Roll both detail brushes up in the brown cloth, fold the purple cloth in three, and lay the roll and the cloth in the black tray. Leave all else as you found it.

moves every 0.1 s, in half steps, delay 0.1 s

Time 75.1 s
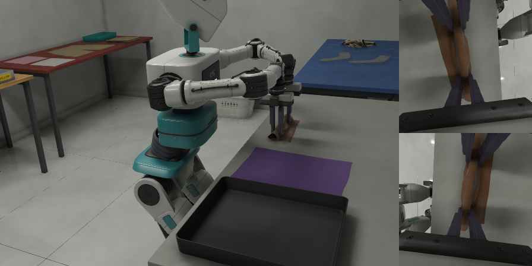C522 R575661633503600499591497458017e544589565 L591661665503600498409504542018e566593738

R494502503511500526500 L494502503513498527500
R494502503513500531500 L494502503514500530500
R491504504515500532500 L494502503516498531500
R491504504515500532500 L491504504515498532500
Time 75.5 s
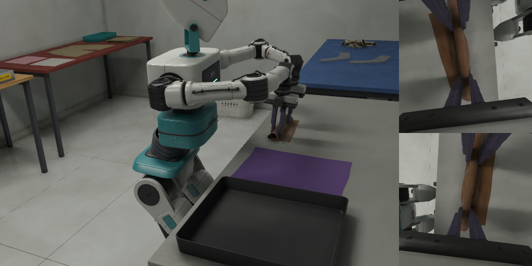C522 R575661633488599505590513459017e544592565 L590661666489599505410488542018e571592733

R492504503515500532500 L494504503515500532500
R494504503514500530500 L494504503516500531500
R495504502513500527512 L495504502515498528511
R495502502509500518500 L496500503509498518500
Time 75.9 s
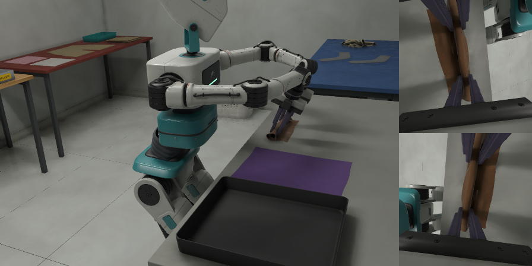C522 R573660634466593515584537462017e544598569 L589661666466593515416463539018e577593723

R497498501503502508522 L499498502503500506521
R499496502 L499496502
R502498501500500500515 L501494498500500500504
R506498497 L506496497e504492493
